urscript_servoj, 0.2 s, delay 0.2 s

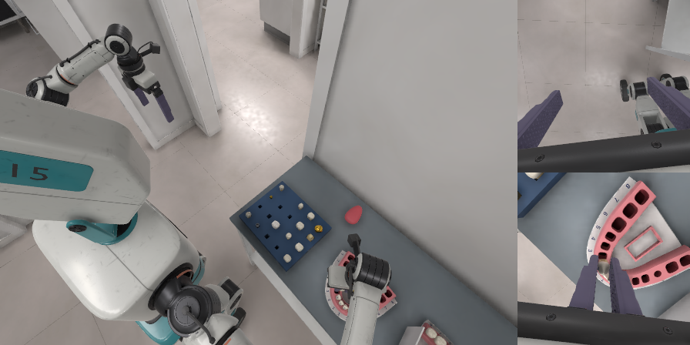R joints 95 96 -90 112 -88 96 -14, 330 -486 957, -1 0 -100, 51 -86 0, 17. L joints 124 61 -94 101 112 -113 43, 400 330 1145, 0 0 -100, 0 -100 0, 128. Torso joints 364. Base. Camera 131 -388 1786, 37 35 -86, 62 -78 -5
servoj([1.6631, 1.6720, -1.5668, 1.9546, -1.5396, 1.6676, -0.2501]) # right
rq_move(220) # right
servoj([2.1681, 1.0723, -1.6324, 1.7566, 1.9548, -1.9660, 0.7532]) # left
rq_move(0) # left
set_torso([0.364])
set_base([0.000, 0.000, 0.0000])

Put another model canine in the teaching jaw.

servoj([1.6275, 1.6912, -1.6425, 1.9736, -1.5803, 1.5575, -0.2510]) # right
rq_move(230) # right
servoj([2.1708, 1.0695, -1.6310, 1.7513, 1.9568, -1.9701, 0.7522]) # left
set_torso([0.362])
set_base([0.000, 0.000, 0.0001])
